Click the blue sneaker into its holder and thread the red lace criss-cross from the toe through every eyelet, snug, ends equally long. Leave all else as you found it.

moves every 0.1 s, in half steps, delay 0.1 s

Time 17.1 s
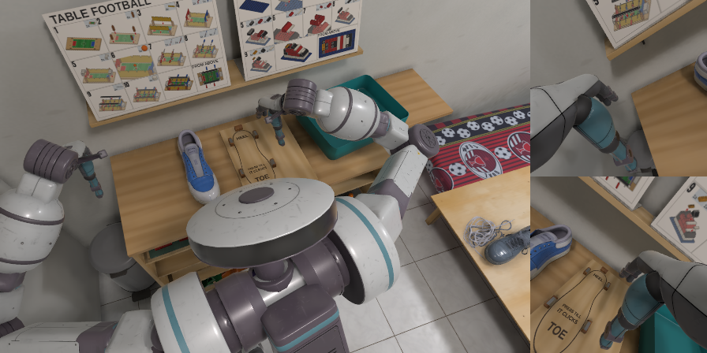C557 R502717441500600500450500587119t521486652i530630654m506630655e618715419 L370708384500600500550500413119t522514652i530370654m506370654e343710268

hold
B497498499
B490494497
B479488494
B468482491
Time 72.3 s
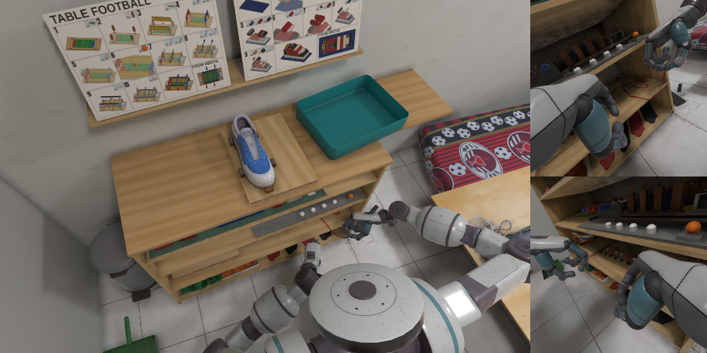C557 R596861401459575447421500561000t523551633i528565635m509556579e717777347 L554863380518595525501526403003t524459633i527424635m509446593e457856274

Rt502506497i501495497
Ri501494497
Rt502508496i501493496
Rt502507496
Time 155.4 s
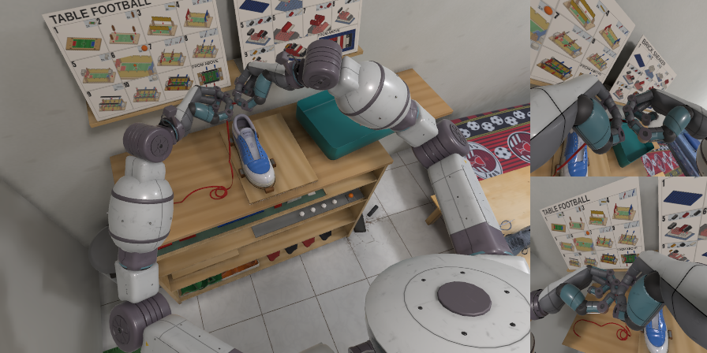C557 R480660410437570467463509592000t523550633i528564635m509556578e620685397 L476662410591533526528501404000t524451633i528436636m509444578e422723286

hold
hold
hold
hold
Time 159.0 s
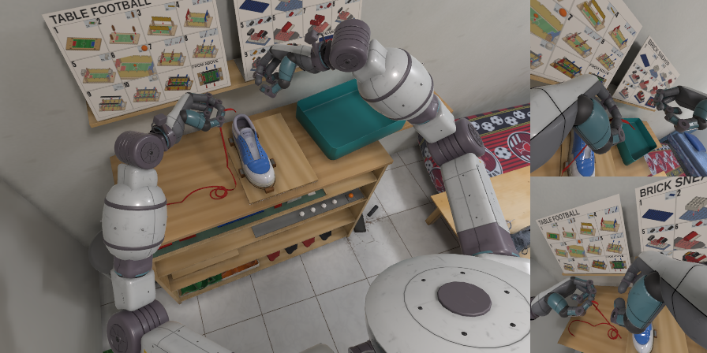C557 R494653417437570467463509592003t524542633i527575635m509555593e629683397 L470666408591533526528501404000t524451633i528436636m509444578e421726282

hold
hold
hold
hold
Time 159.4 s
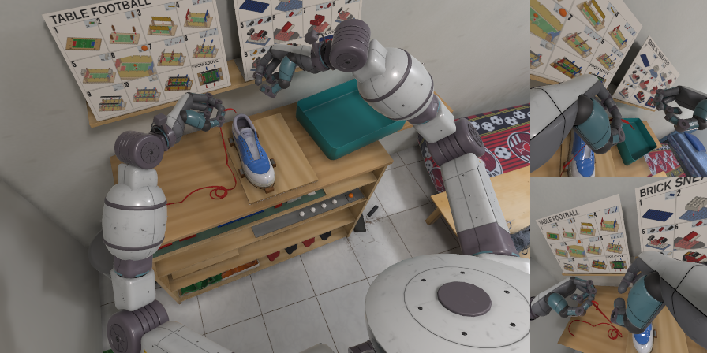C557 R494652417437570467463509592003t524542633i527575635m509555593e629683397 L470665408591533526528501404000t524451633i528436636m509444578e421725282

hold
hold
hold
hold
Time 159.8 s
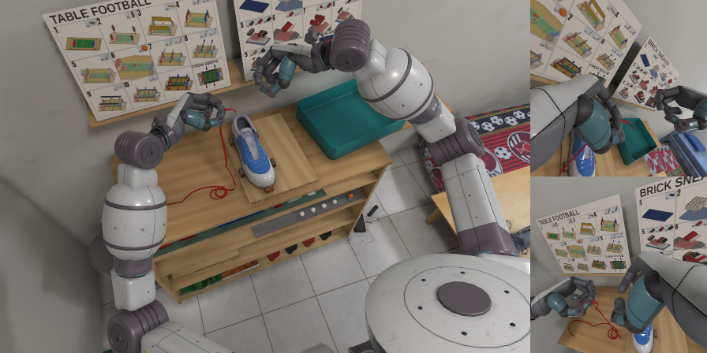C557 R494652417437570467463509592003t524542633i527575635m509555593e629683397 L470666408591533526528501404000t524451633i528436636m509444578e421726282

hold
hold
hold
R497500497512484491500t500499500i500501500e493478502 L509506503503504480500
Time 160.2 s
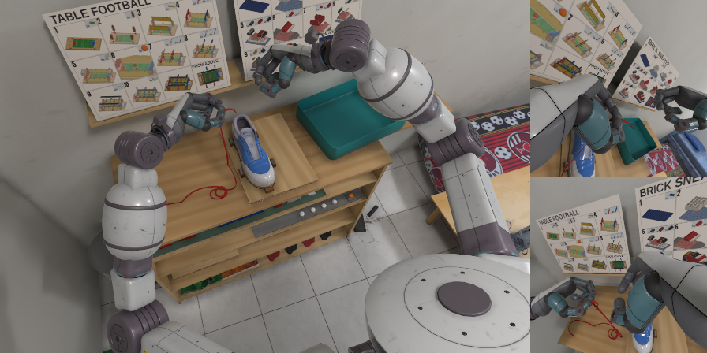C557 R494652417437570467463509592003t524542633i527575635m509555593e629683397 L470666408591533526528501404000t524451633i528436636m509444578e421726282

R494498494524466481500 L519512507507506458500
R492496493528460476500 L522520510508508448500
R492498493528460476500 L522518510508508448500
R492498493528460476500 L524516511508510448500
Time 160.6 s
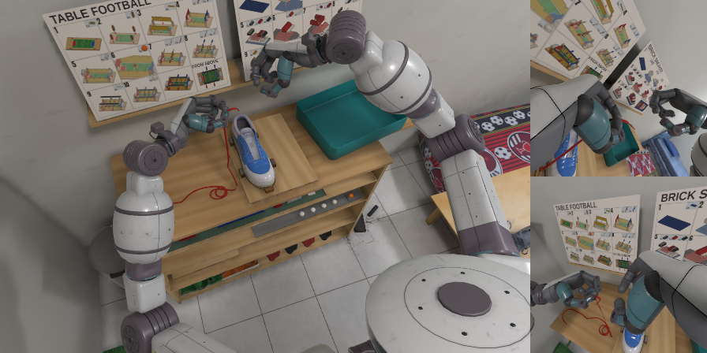C557 R494653416451581466446503584004t524541633i527576635m509555593e626678397 L473666409597510524524498403000t524451633i528436636m509444578e427737283

R493498491528458476500 L526516509508510448500
R493500491528458476500 L526516509508508448500
R489506490527460478500 L528516510508508448500
R486510491526462482500 L528516510508508448500
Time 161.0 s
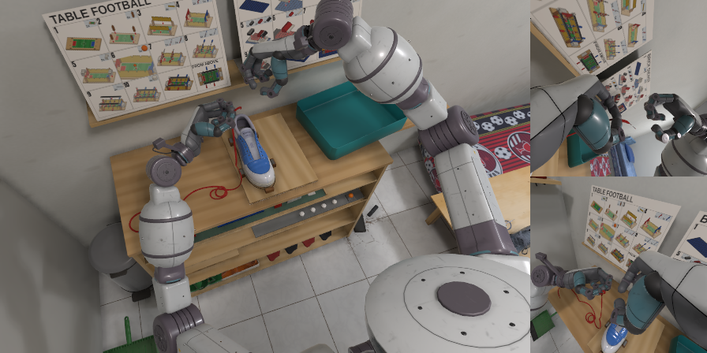C557 R493653414476593473424499565004t524541633i527576635m509555593e618671397 L478668410595474517517496401000t524451633i528436636m509444578e442754285

R486514493524466485500 L530516511508508448500
R485520495523468489500 L530514511508508448500
R483524494525468490500e480492497 L532512511508510448500e609556516
R480526495525466490500e482494498 L533512510508508448500e593544508
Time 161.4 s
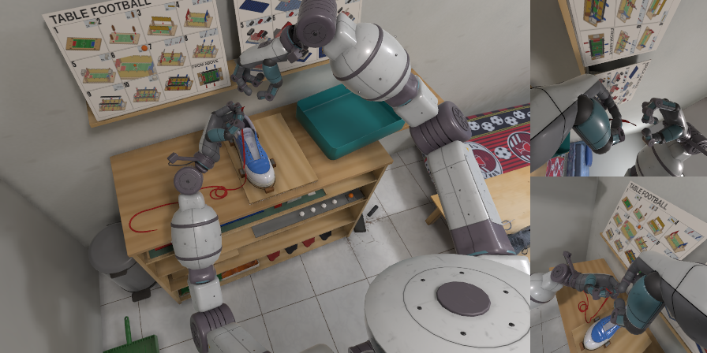C557 R491656413492599486409499542004t524541633i527576635m509555593e611667396 L483670412579440510510497401000t524451633i528436636m509444578e464769290

R481522493522468491500 L529512508509508450500e582536504
R487518495513480494500 L518508504505504468500
L508504503502502488500
hold
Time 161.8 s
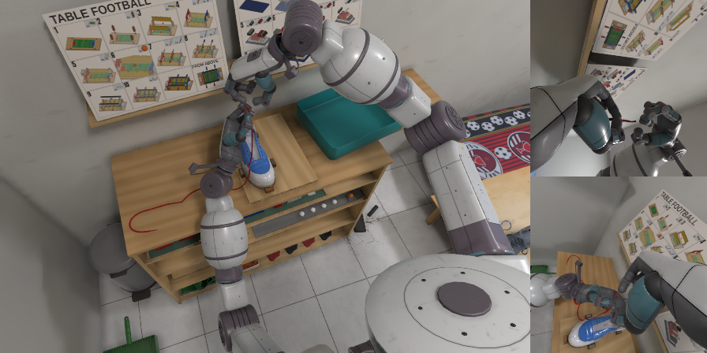C557 R488661412500600500403500522004t524541633i527576635m509555593e608667396 L487671413557418502504500400000t524451633i528436636m509444578e480777291

hold
hold
hold
R498498499
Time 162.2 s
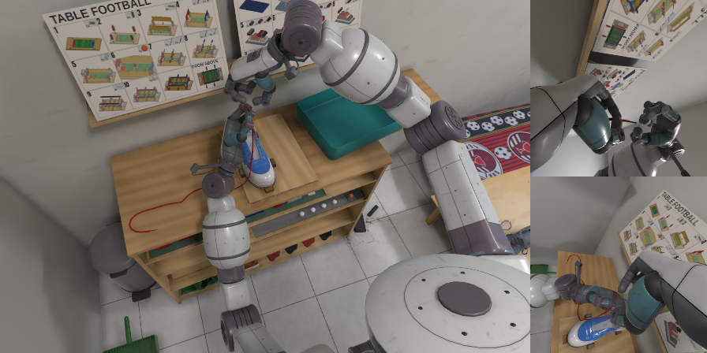C557 R488661413500600500402500522004t524541633i527576635m509555593e608667396 L487671413556417502504500400000t524451633i528436636m509444578e481777291

hold
hold
hold
hold
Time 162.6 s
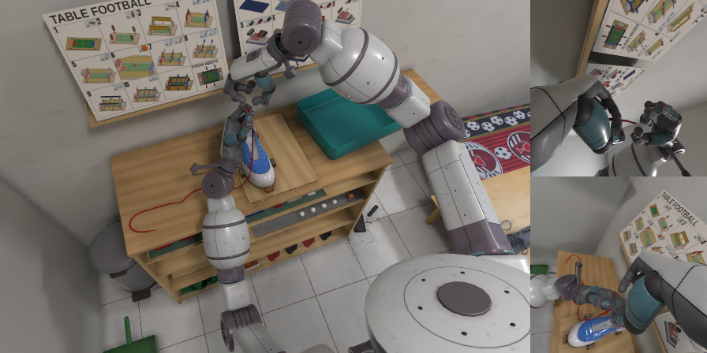C557 R487661412500600500403500522004t524541633i527576635m509555593e607667396 L487671413556417502504500400000t524451633i528436636m509444578e481777291

hold
hold
hold
hold
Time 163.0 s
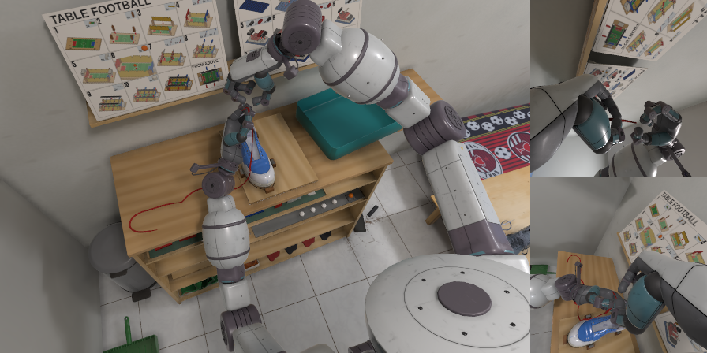C557 R487661412500600500403500522004t524541633i527576635m509555593e607667396 L487671413556417502504500400000t524451633i528436636m509444578e481777291

hold
hold
hold
hold
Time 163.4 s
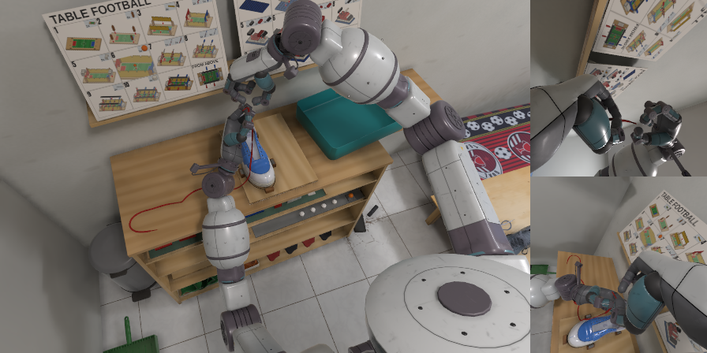C557 R487661412500600500403500522004t524541633i527576635m509555593e607667396 L487671413556417502504500400000t524451633i528436636m509444578e481777291

R492510499500516500500
R485518499500532500500
R482522496500536500500
R484520496500532500500
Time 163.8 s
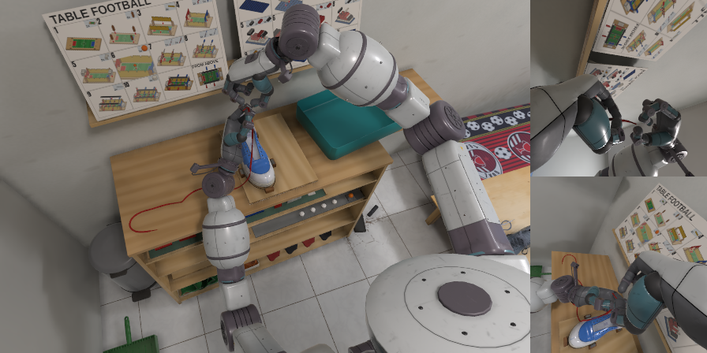C557 R486663413500600500406500533004t524541633i527576635m509555593e607666396 L487671413556417502504500400000t524451633i528436636m509444578e481777291

R492518499500520500500
R498518499
R500516500
R500514500
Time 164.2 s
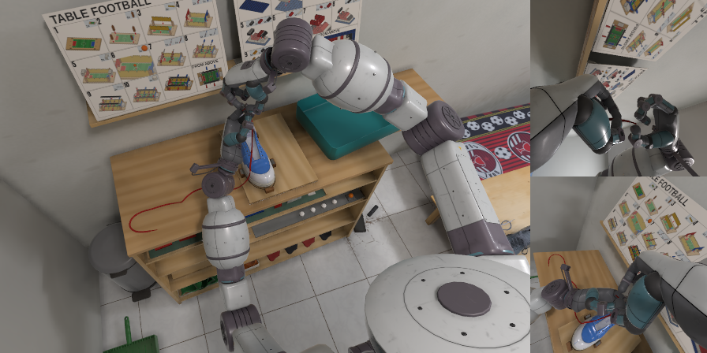C557 R484667412500600500412500547004t524541633i527576635m509555593e607667396 L487671413556417502504500400000t524451633i528436636m509444578e481777291

R500508500
hold
hold
Rt500504500i500496500
Rt500505500i500495500
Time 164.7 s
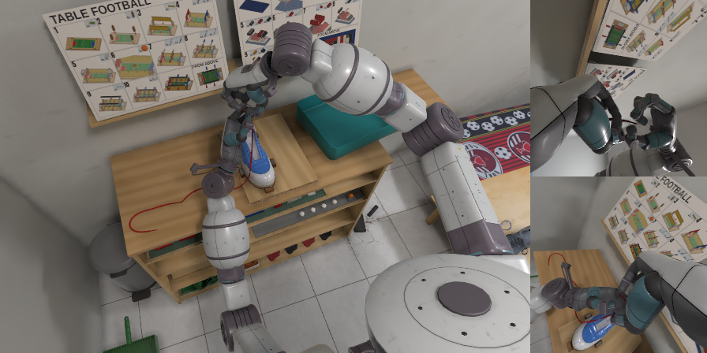C557 R484669412500600500412500547004t524541633i527576635m509555593e607668396 L487671413556417502504500400000t524451633i528436636m509444578e481777291

Rt500505500i501495500
Rt500504500i501495500
Rt500503500i501495500
Rt500503500i500495500
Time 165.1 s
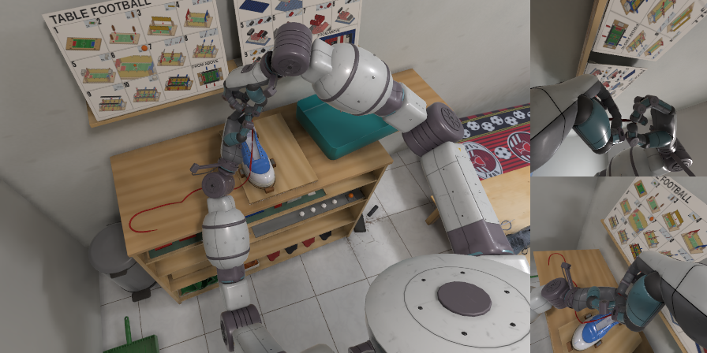C557 R484669412500600500412500547000t524546634i528570636m509555593e607668396 L487671413556417502504500400000t524451633i528436636m509444578e481777291

Rt500504500i500495500
Rt500505499i501495499
Rt500505499i501495498
Rt500502499i500498499
Rt500503498i500496498m500500499
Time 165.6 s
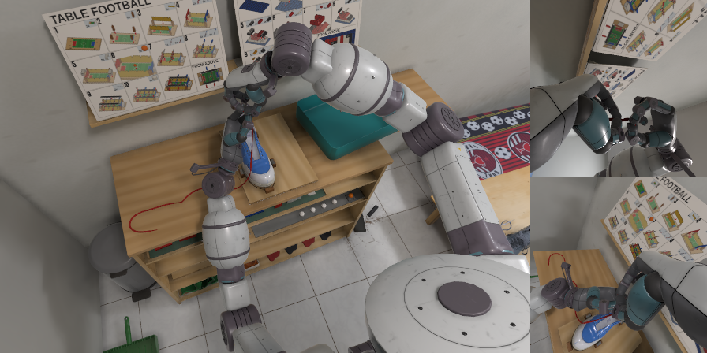C557 R484669412500600500412500547000t524549634i528566636m509555593e607668396 L487671413556417502504500400000t524451633i528436636m509444578e481777291

Rt501506496i501494496m500499496
Ri501493496
Rm500500496
Rm500500496
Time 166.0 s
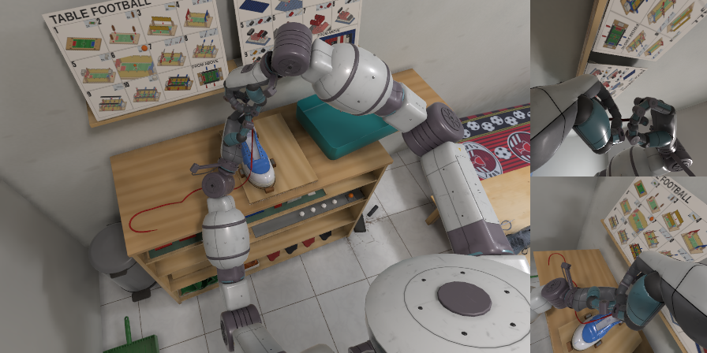C557 R484669412500600500412500547000t525549633i528565635m509554589e607668396 L487671413556417502504500400000t524451633i528436636m509444578e481777291

Rm500500496
Rm500500496
Rm500500496
Rt500506497i501494497m500500496
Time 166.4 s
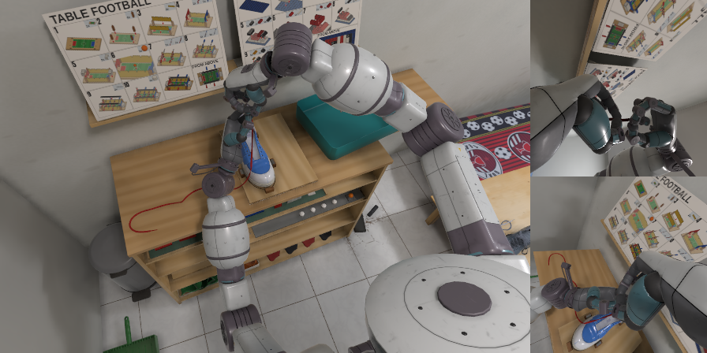C557 R484669412500600500412500547000t525549633i528565635m509554584e607668396 L487671413556417502504500400000t524451633i528436636m509444578e481777291

Rt501509496i502492496m500500496
Ri502491495m500501497
Rt501509495m500501498
hold
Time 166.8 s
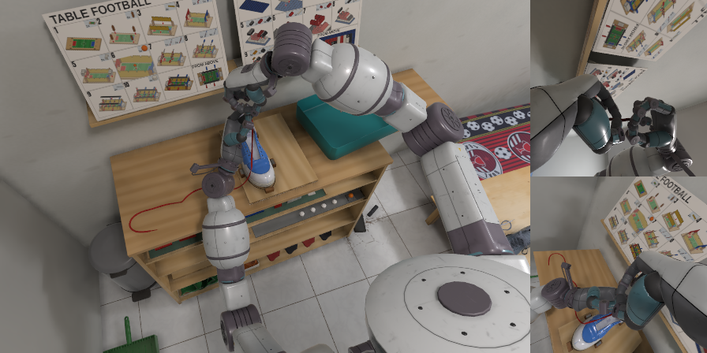C557 R484669412500600500412500547000t525550633i529564635m509555579e607668396 L487671413556417502504500400000t524451633i528436636m509444578e481777291

Rm500501499
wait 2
Lt502489494i502510493m500501502
Lt501500497i500499497m500502508
Lt500508499i498489499m500501509
Lt500510500i498487500m500502510
Lt500511501i498487501m500500508
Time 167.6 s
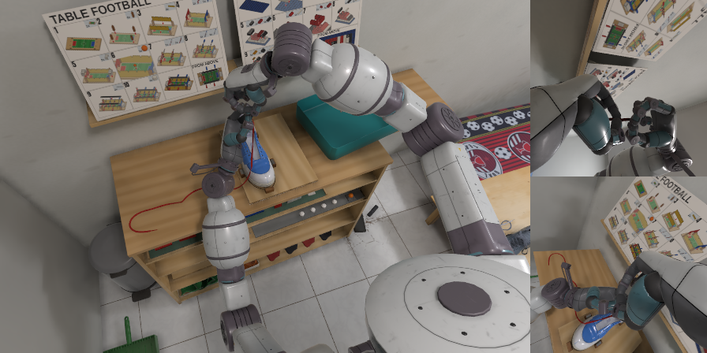C557 R484669412500600500412500547000t525550633i529564635m509556579e607668396 L487671413556417502504500400000t524453632i528433634m509446585e481777291

Lt500505501i499495501
hold
Lt500499500
Lt500499500i500501500
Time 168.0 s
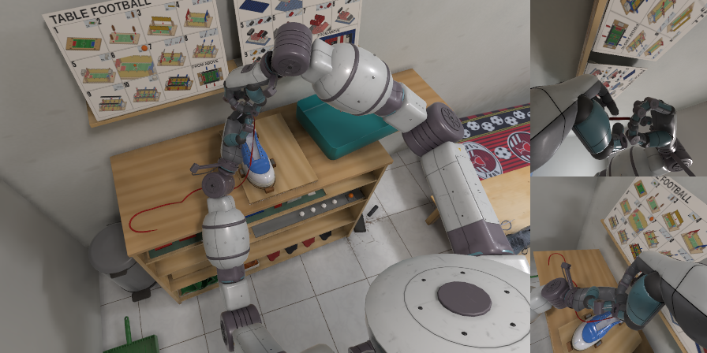C557 R484669412500600500412500547000t525550633i529564635m509556579e607668396 L487671413556417502504500400008t524462633i526421635m509446593e481777291

hold
hold
hold
hold
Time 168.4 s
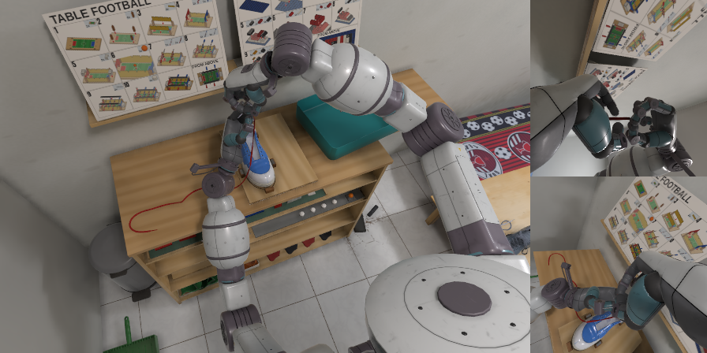C557 R484669412500600500412500547000t525550633i529564635m509556579e607668396 L487671413556417502504500400006t524461633i526422635m509446593e481777291

hold
hold
hold
R499498502499516504500 L492512499
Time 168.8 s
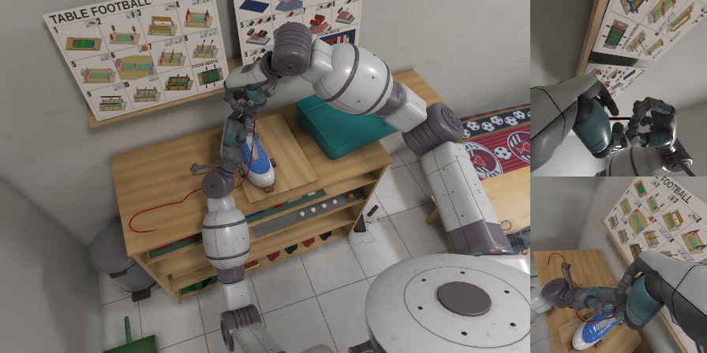C557 R484669412500600500412500547000t525550633i529564635m509556579e607668396 L487671413556417502504500400006t524461633i526422635m509446593e481777291

R499496502496534505500 L481526500
R499494502496544505500e501480498 L476530496501492498500
R497494501496546505500 L477520492501484496500
R499494502495546507500 L483510488499474496500
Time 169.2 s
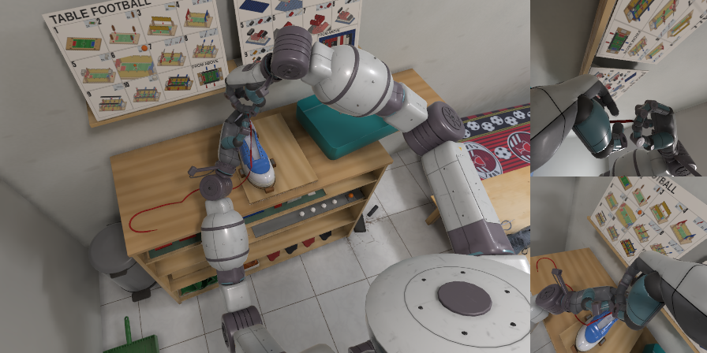C557 R484668412497600498423499564000t525550633i529564635m509556579e607667396 L484675413556417503506500400006t524461633i526422635m509446593e483778290

R499494502495544507500 L488502487499470496500
R499494504496544505500 L493500491501478496500
R497494501496546505500
R497496501496546505500e480482495 L498500499501498498500
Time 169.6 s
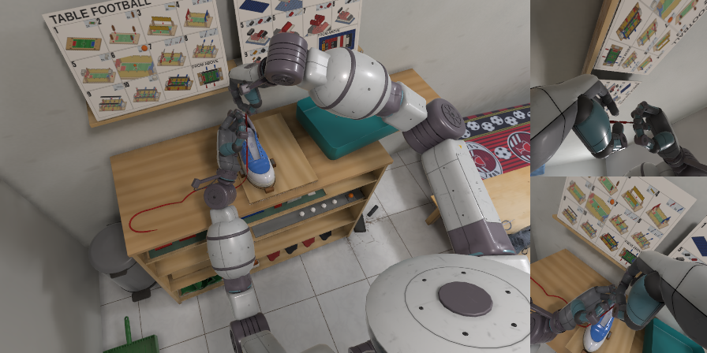C557 R484666413491600496448499585000t525550633i529564635m509556579e605664396 L481676411552416512523500403006t524461633i526422635m509446593e489782286

R497494501496544505500
R499496502497530503500
hold
R499500502500502500500 L502500501
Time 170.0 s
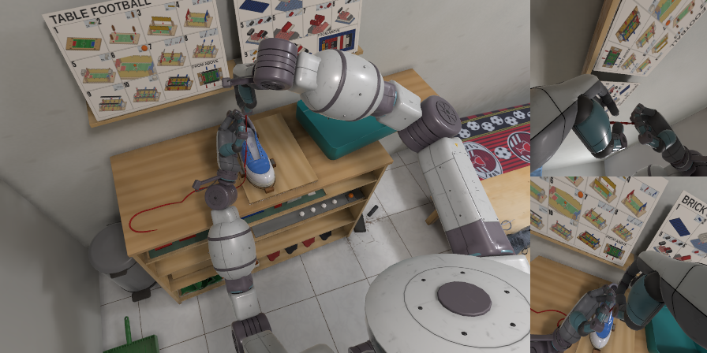C557 R483665413486599496475500597000t525550633i529564635m509556579e601661395 L481676411552415513524500403006t524461633i526422635m509446593e490783286

hold
R500500500
hold
hold
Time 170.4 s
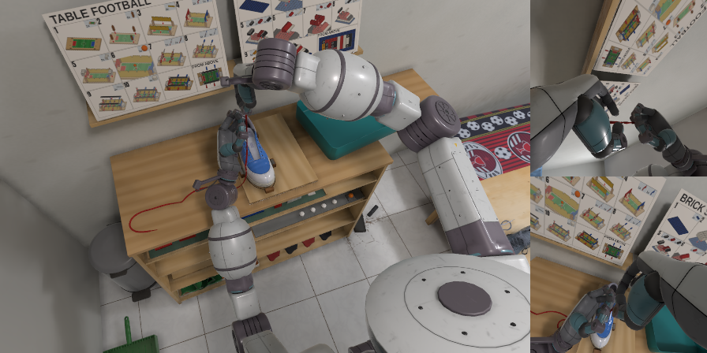C557 R483665413486599496476500597000t525550633i529564635m509556579e601661395 L481676411552415513524500403006t524461633i526422635m509446593e490783286

hold
hold
hold
hold
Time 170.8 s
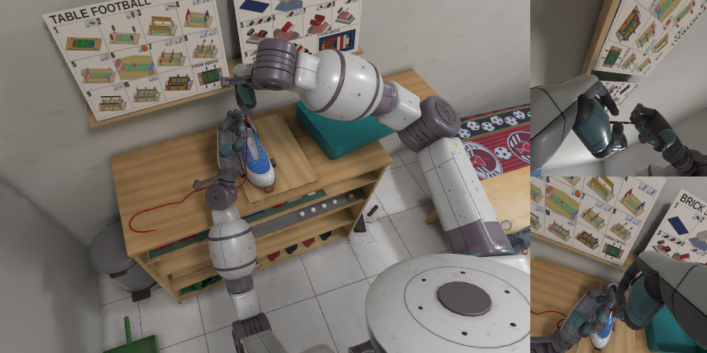C557 R483666413486599496476500597000t525550633i529564635m509556579e601661395 L481676411552415513524500403006t524461633i526422635m509446593e490783286

hold
hold
hold
hold
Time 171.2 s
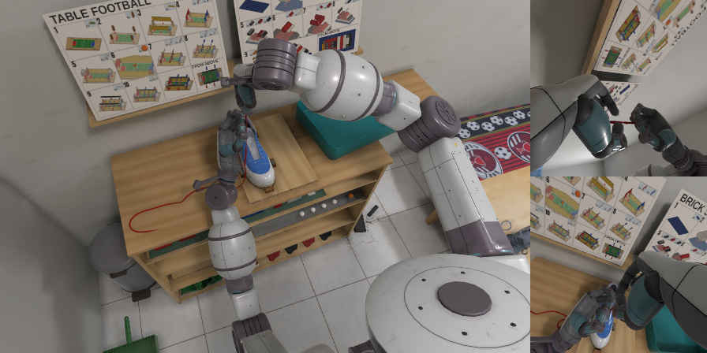C557 R483666413486599496476500597000t525550633i529564635m509556579e601661395 L481676411552415513524500403006t524461633i526422635m509446593e490783286

hold
hold
hold
hold
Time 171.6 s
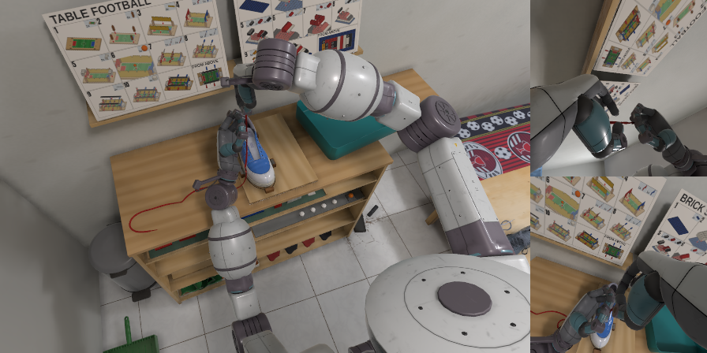C557 R483666413486599496476500597000t525550633i529564635m509556579e601661395 L481676411552415513524500403006t524461633i526422635m509446593e490783286

L502498501
L509484505
L516468510
L519460511
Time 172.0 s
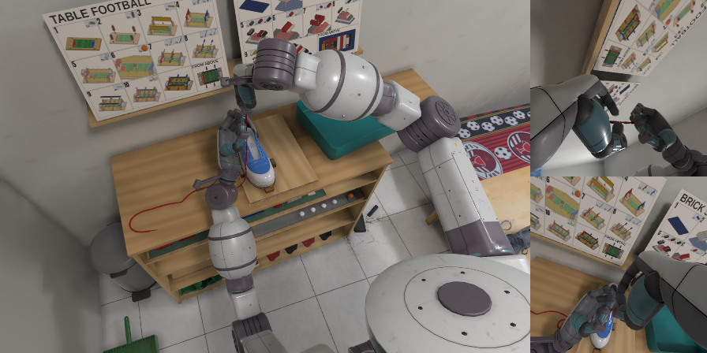C557 R483666413486599496476500597000t525550633i529564635m509556579e601661395 L482675411551415513524500403006t524461633i526422635m509446593e490782286

L519464511
L512476508
hold
hold
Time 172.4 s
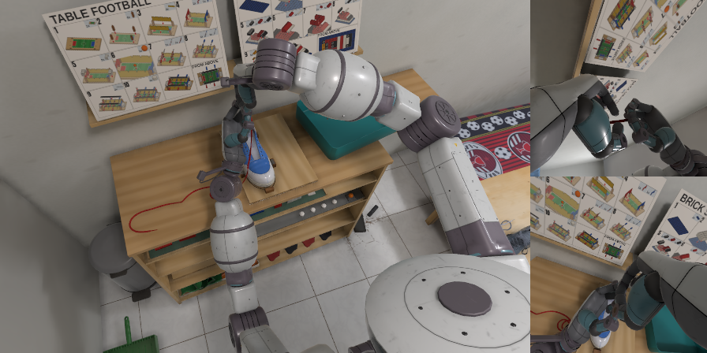C557 R483665413486599496476500597000t525550633i529564635m509556579e601661395 L485668414552415512524500403006t524461633i526422635m509446593e487779290

Lt500499500i500502500
Lt500496500i501505500
hold
Lt500496500i501505500
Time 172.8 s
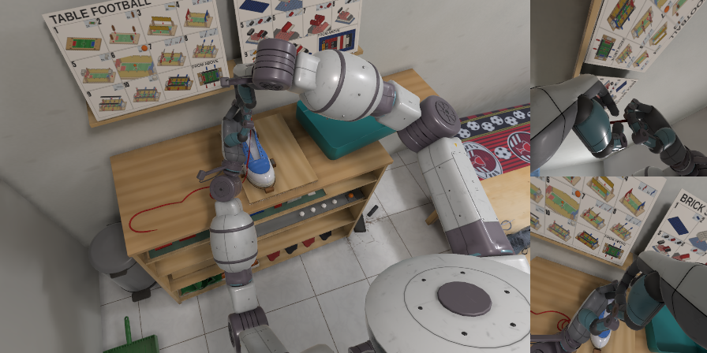C557 R483666413486599496476500597000t525550633i529564635m509556579e601661395 L485668414551415513524500403004t524460633i526424635m509446593e487779290

Lt500497500i500505500
Lt500497500i500505500
Lt500497500i500505500
Lt500496500i501505500
